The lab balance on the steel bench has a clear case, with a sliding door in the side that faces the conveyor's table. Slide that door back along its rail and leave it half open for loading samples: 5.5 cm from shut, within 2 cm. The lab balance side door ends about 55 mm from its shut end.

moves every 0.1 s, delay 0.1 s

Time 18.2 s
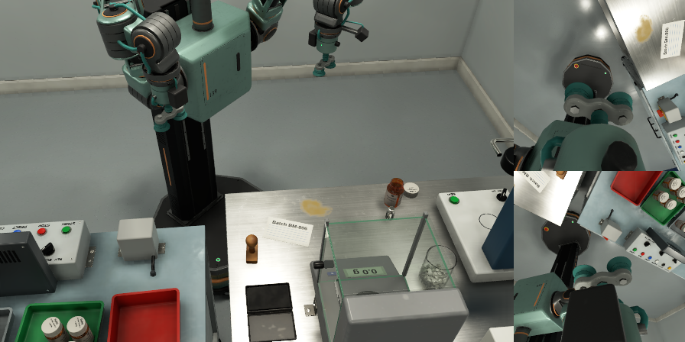C545 R452656446499600500435500424040e419625515 L541679525499600500435499424040e520635595

hold
R505504499498501498500
R513511497494502496500
R522518496491504493500
R529523495488505491500
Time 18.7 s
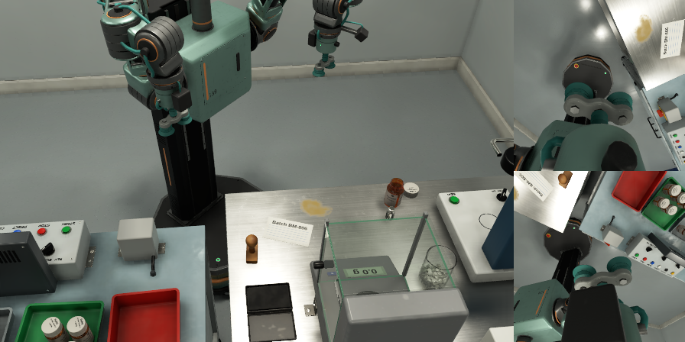C545 R455660444503600494433498426040e422624518 L540679525499600500435500424040e520635595

R532525494486506490500
R532525492485506489500
R531526491485506489500
R531527490485506489500
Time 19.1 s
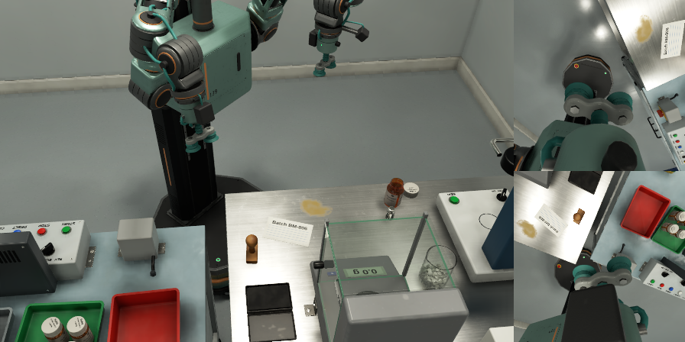C545 R469670442517595474427495432040e440624528 L541679525499600500435500424040e520635595

R531526490485505489500
R532526490485505489500
R531525490485506489500
R531526489485506489500
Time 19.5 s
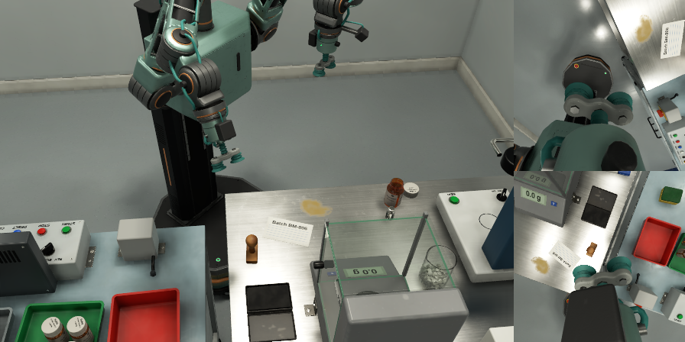C545 R482682437529584454421493439040e454627536 L541679525499600500435500424040e520635595

R531526487485506489500e522511505
R532526486485506490500e514508499
R531526484486505490500e510507493
R530524483486505489500e510508487
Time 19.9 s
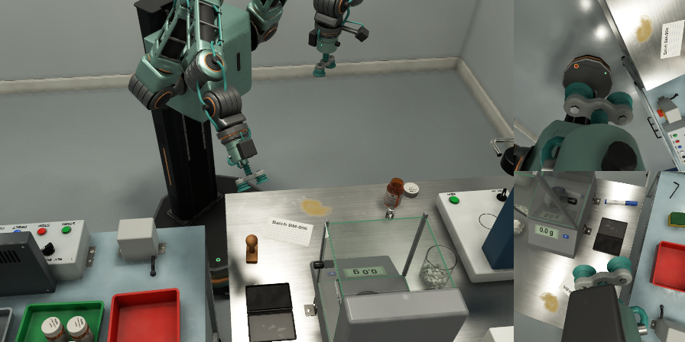C545 R496692432536567435415494447040e463631539 L541679525499600500435500424040e520635595

R530524481485506489500e511510481
R530523478485506489500e512513476
R526519479487505490500e510514474
R519513483490503492500e506512476
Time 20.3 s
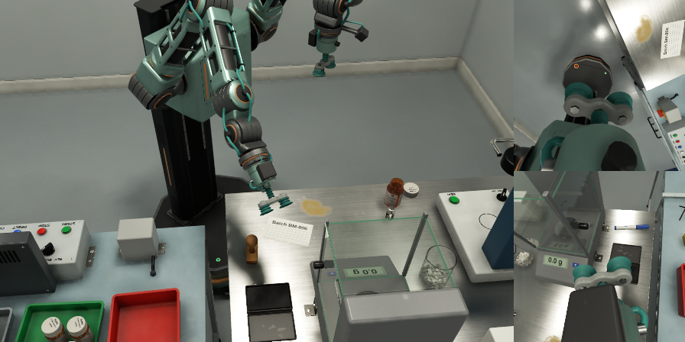C545 R508702423539546420411498455040e468636531 L541679525499600500435500424040e520635595

R511507489494502495500e503507484
R504502496497501498500e501503492
hold
hold
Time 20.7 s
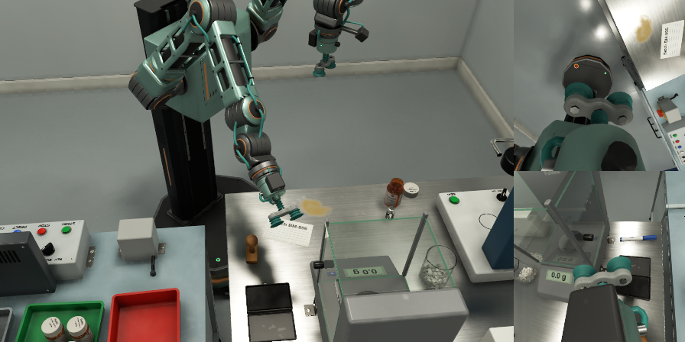C545 R512705419539537416409500458040e470639524 L541679525499600500435500424040e520635595

R500501499
R503507494497502499500
R507514488494504498500e512515487
R510519483491506497500e515522479
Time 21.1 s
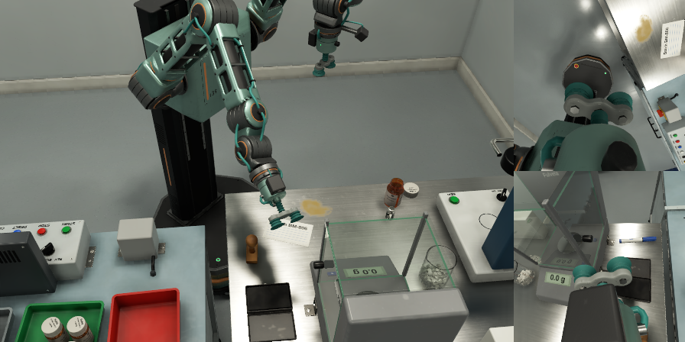C545 R513707418538535414409500459040e471640523 L540679525499600500435500424040e520635595

R511521478489507496500e520529477
R511518474488507496500e524536478
R510514471489507496500e522538479
R507508473490506497500
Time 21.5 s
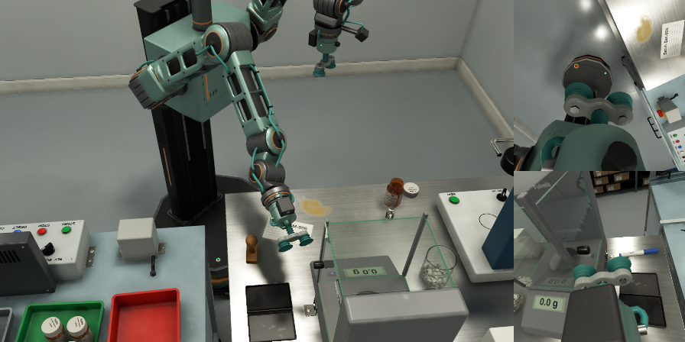C545 R517714408531519407405499469040e479652514 L541679525499600500435500424040e520635595

R504503476491505497500
R501500479
R501499480
R501499480
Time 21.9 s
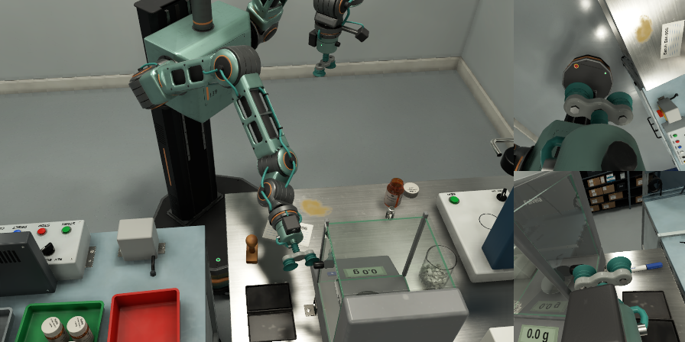C545 R519716397526509404403500474040e484664507 L541679525499600500435500424040e520635595

R501500480
R502500479
R502500477
R502500477500501500500
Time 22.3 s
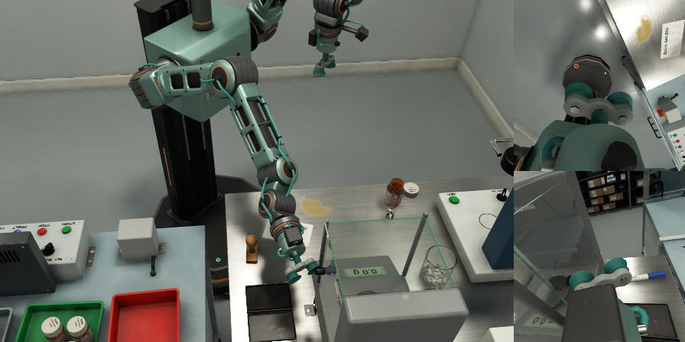C545 R520716389526509404403500474040e482668501 L541679525499600500435499424040e520635595

R501500479
R501500483
R501500488
hold
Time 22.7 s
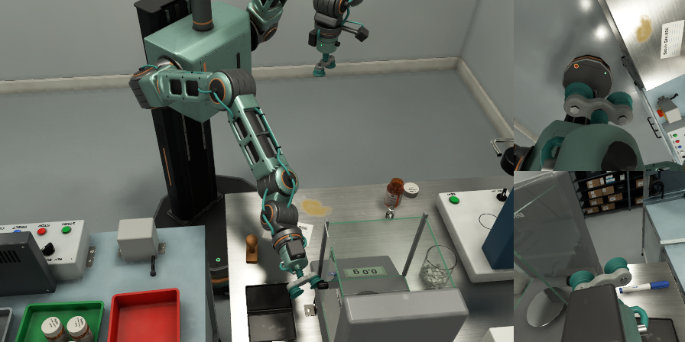C545 R520716381525509404403500474040e481673495 L541679525499600500435499424040e520635595

R500500498
R500500499
hold
R500501501
R498501512
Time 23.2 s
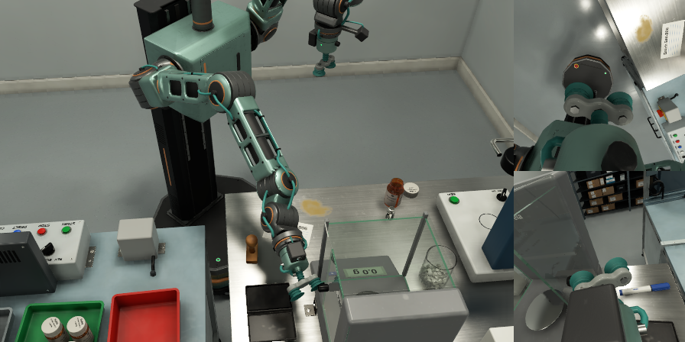C545 R521716380525509404403500474040e481674494 L541679525499600500435499424040e520635595

R496500524
R492496537
R487494545
R482492548
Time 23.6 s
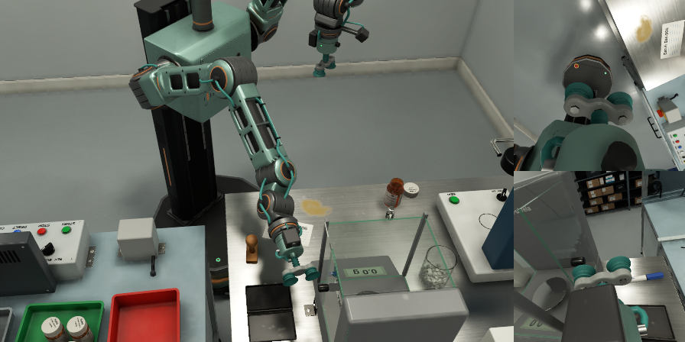C545 R518715392525509404403500475040e482667500 L541679525499600500435500424040e520635595

R477491546e500471534
R473489543500500500500e496471531
R472488539e484469520
R475490532e482473514
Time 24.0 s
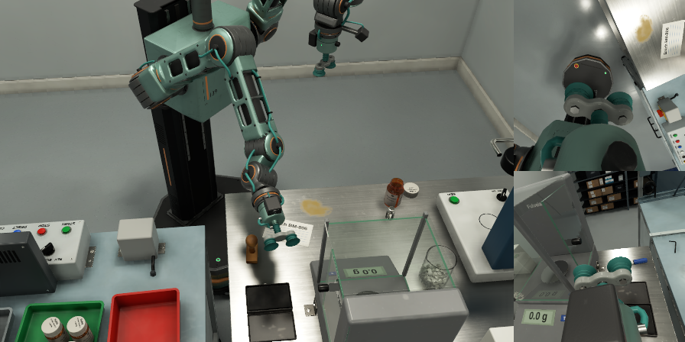C545 R508711410525509404403500474040e481654514 L541679525499600500435500424040e520635595

R480492523e488482512
R489495512
hold
hold
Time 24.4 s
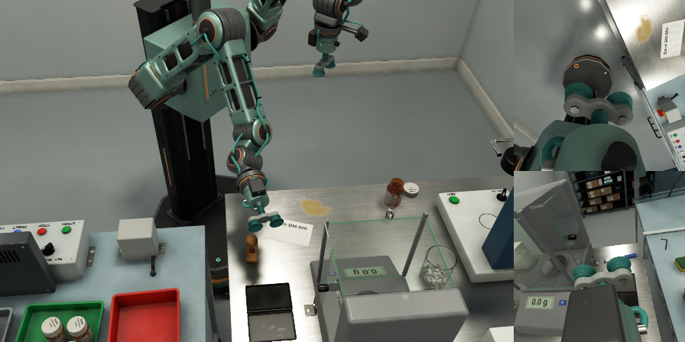C545 R501708419525509404403500475040e475646519 L540679525499600500435500424040e520635595

hold
hold
hold
R500500501
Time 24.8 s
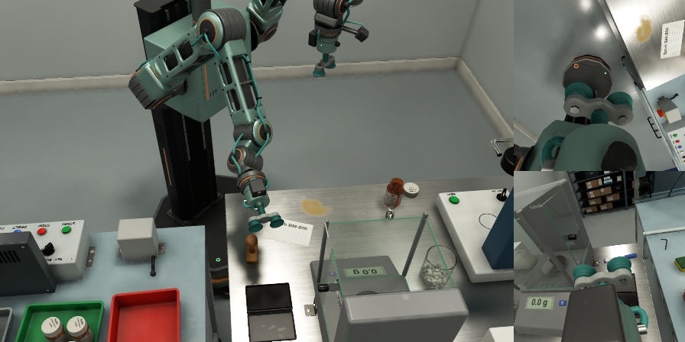C545 R501708419525509404403500475040e475646519 L541679525499600500435500424040e520635595

hold
hold
hold
hold
hold
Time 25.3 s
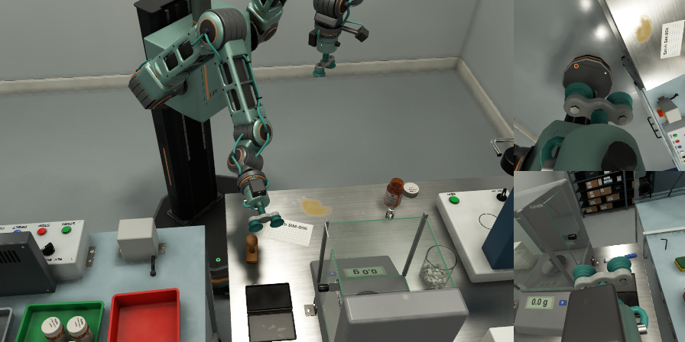C545 R501709419525509404403500475040e476646519 L541679525499600500435500424040e520635595

hold
hold
hold
hold
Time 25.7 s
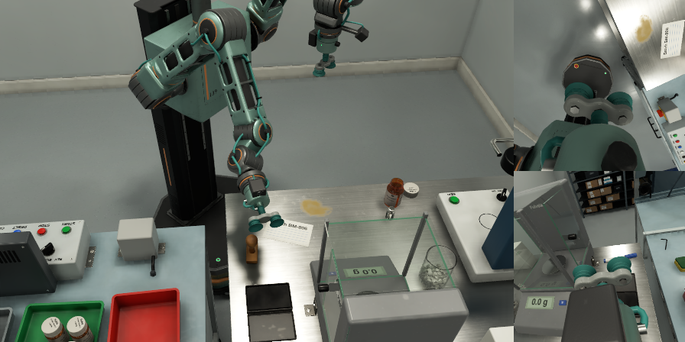C545 R501709419525509404403500475040e476646519 L541679525499600500435500424040e520635595

done
